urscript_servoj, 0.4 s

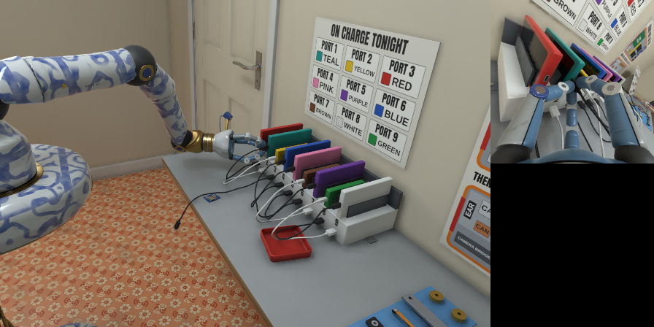R joints -20 83 11 72 -125 85 -120, 723 84 879, 81 -59 1, -59 -81 5, 7, tips 0 -4 144, 14 8 146, -12 6 146. Torso joints 580. Base. Camera 198 -784 1367, 42 77 -47, 89 -46 4
servoj([-0.3406, 1.4450, 0.1970, 1.2495, -2.1748, 1.4888, -2.0959])
rq_move(243)
set_thumb([0.000, -0.004, 0.144])
set_index([0.014, 0.008, 0.146])
set_middle([-0.012, 0.006, 0.146])
set_torso([0.580])
set_base([0.000, 0.000, 0.0000])

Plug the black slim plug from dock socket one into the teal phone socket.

servoj([-0.3444, 1.4438, 0.1984, 1.2543, -2.1721, 1.4934, -2.0937])
rq_move(238)
set_thumb([0.000, -0.006, 0.144])
set_index([0.015, 0.009, 0.146])
set_middle([-0.012, 0.006, 0.145])
set_base([0.000, 0.000, 0.0001])
